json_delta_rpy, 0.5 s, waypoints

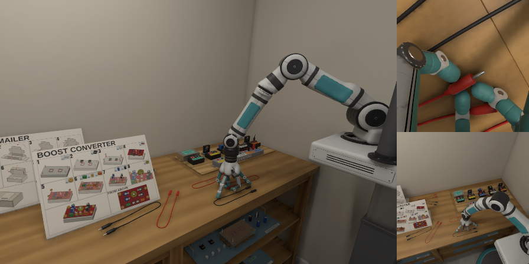R 455 338 0, -6 0 -100, 100 1 -6, 21, tips 0 -19 133, 113 -36 129, 10 15 132, -11 14 132, -111 -36 131. Base. Camera -198 1065 570, 75 -59 -28, -61 -79 4

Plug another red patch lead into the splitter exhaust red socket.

{"arm": {"position": {"x": -0.2, "y": 0.0, "z": -0.5}, "rotation": {"roll": 0.1, "pitch": 0.1, "yaw": 0.0}, "grip": 0.04, "thumb": {"thumb_x": 0.0, "thumb_y": 7.3, "thumb_z": -0.3}, "index": {"index_x": 0.0, "index_y": -0.2, "index_z": 0.7}, "middle": {"middle_x": -3.8, "middle_y": -5.1, "middle_z": 0.5}, "ring": {"ring_x": 4.2, "ring_y": -4.5, "ring_z": 0.5}, "little": {"little_x": -1.7, "little_y": -0.3, "little_z": -1.7}}, "base": {"forward": 0.0, "left": 0.4, "turn_left": 0.0}}
